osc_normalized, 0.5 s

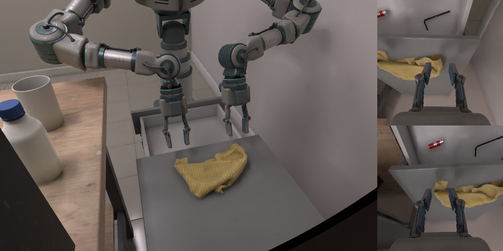R 544 -128 664, 35 -2 -94, 5 100 -1, 40. L 558 57 670, 34 -2 -94, 5 100 0, 40. Camera 1078 -239 1139, -76 21 -61, 29 96 -3

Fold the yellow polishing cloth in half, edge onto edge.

[0.026, 0.131, -0.025, 0.003, -0.129, 0.130, 0.36, 0.021, -0.012, -0.001, -0.086, 0.009, -0.088, 0.04]
